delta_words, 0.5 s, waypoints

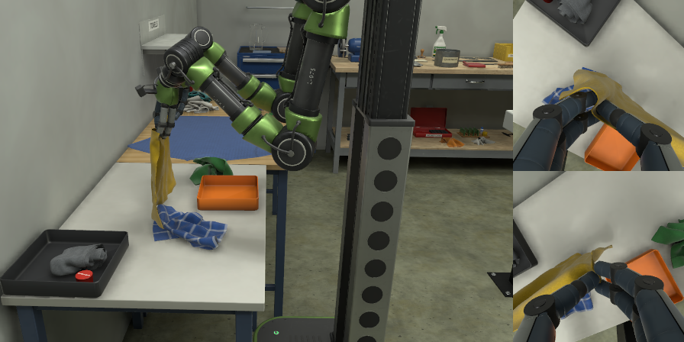R -256 376 1424, -22 98 1, 42 9 90, 0, tips 0 -7 145, 12 4 147, -12 2 147. L -257 376 1222, -22 98 0, -48 -11 87, 0, tips 0 7 145, 12 -4 147, -12 -2 147. Base. Camera 686, 0 37 93, 100 -1 0

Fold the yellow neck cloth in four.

R left 45 down 43 away 16 tipleft 2t500520489i500483491m500484491 L left 46 down 43 away 13 tipleft 3t500477488i500517491m500518490
